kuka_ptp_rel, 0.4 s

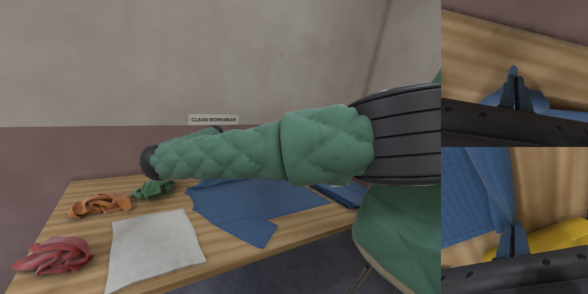R joints 70 47 -84 88 65 -69 -46, 908 -316 61, 28 0 -96, 96 0 28, 4. L joints 68 35 -74 84 51 -72 49, 982 186 115, 45 0 -89, 0 -100 0, 4. Torso joints 733. Base. Camera -65 594 531, 87 -41 -28, -40 -91 7

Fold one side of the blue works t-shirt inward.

R: PTP_REL {A1 0.36, A2 -2.47, A3 0.37, A4 -4.97, A5 3.47, A6 -1.86, A7 -3.65}
R: GRIP(0.0)
L: PTP_REL {A1 0.29, A2 -4.65, A3 0.45, A4 -10.59, A5 1.60, A6 2.37, A7 -5.77}
L: GRIP(6.4)
